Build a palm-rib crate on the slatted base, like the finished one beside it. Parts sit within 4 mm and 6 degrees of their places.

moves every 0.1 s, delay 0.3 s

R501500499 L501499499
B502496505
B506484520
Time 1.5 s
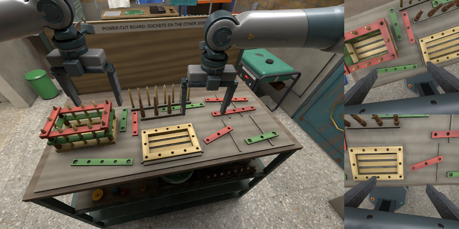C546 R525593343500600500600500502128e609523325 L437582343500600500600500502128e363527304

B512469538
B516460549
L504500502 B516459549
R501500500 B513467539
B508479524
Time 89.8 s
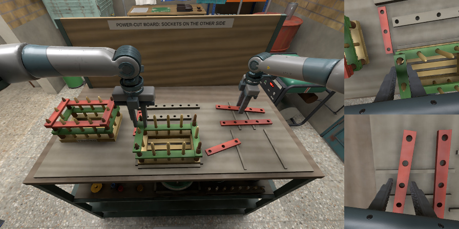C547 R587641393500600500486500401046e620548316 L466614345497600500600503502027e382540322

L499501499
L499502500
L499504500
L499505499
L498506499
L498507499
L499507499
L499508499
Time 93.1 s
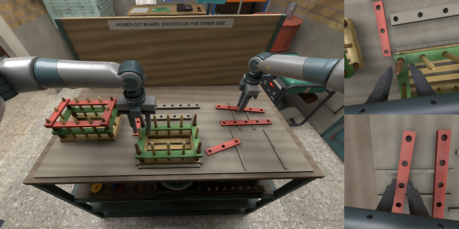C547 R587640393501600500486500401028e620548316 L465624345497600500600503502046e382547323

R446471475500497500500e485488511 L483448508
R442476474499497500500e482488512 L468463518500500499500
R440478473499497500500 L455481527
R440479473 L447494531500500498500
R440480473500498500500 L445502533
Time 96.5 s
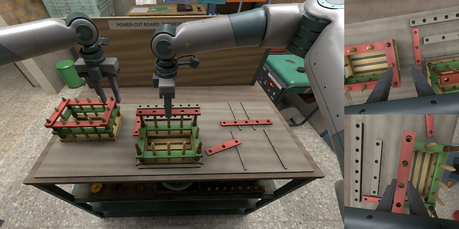C547 R493604352500600500502500400028e573522333 L436599364500600500600500502046e365536309

R499522498
R498515498
hold
hold
hold
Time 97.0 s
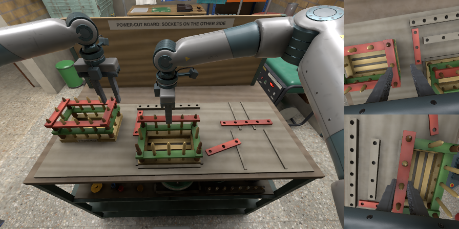C547 R494614352500600500502500400028e573528335 L436599364500600500600500502046e365536309

R499501499500499500518
hold
hold
hold
R499496498 L501502499
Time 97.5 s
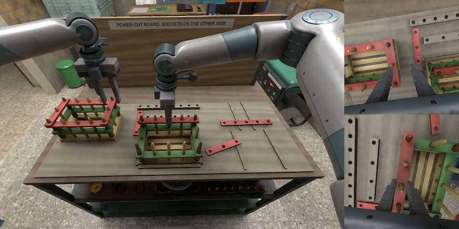C547 R493616352500600500502500400028e572529335 L436599364500600500600500502046e365536309

R500477499 L511511502
R505456500 L523523506e531510526
R520448503 L530538508e538516531
R538456505 L531548508
R553476508 L530555507
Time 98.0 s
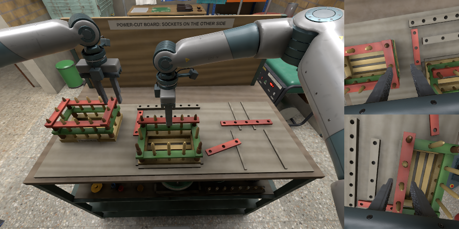C547 R494612352500600500503500400046e573528335 L438601365500600500600500502046e366537310

R561496509e559508483 L528555507
R564511510e560517482 L522545505
R564520510e557522481 L514531503
R563524510e555526480 L507517500
R562525509e551527479 L502507499
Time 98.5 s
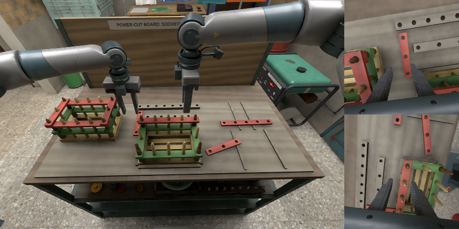C547 R513599355500600501503501400046e589520329 L451622369500600500600500502046e376546319

R562526509e548528478
R562526509500499500500e544527477 L499500499500501500500
R563526510e541526476
R563526511e537525476
R563526510e534525476
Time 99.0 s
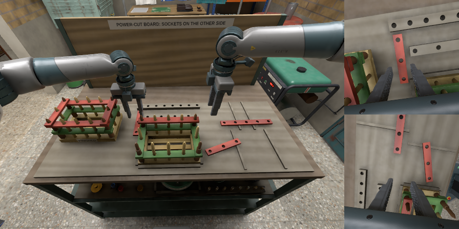C547 R538608360500600500503500400046e611527319 L454627369500600500600500502046e379550321

R563526510e530524477
R563525510e526521478
R561525509
R550520507500499499500
R536514505
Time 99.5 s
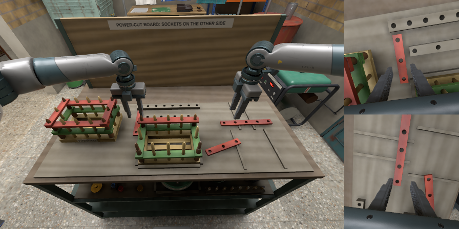C547 R569620366499600500504500400046e628536308 L454627370500600500600500501046e379550321

R519508503
hold
hold
hold
hold
